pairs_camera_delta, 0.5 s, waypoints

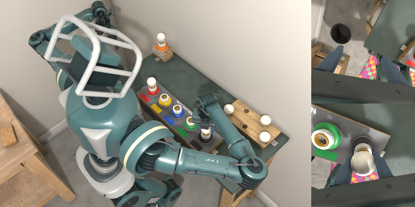R 215 112 1244, 12 58 81, 95 17 -26, 42. L -228 -301 1475, 12 57 81, 79 44 -43, 80. Base. Camera 1195, -11 -58 -81

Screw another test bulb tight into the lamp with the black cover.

R: position x=+1 y=+3 z=+2 rotation rx=+6.3 ry=+33.2 rz=+46.2 grip=-10 | L: position x=+0 y=+0 z=+0 | base forward=+0 left=+0 turn_left=+0.0
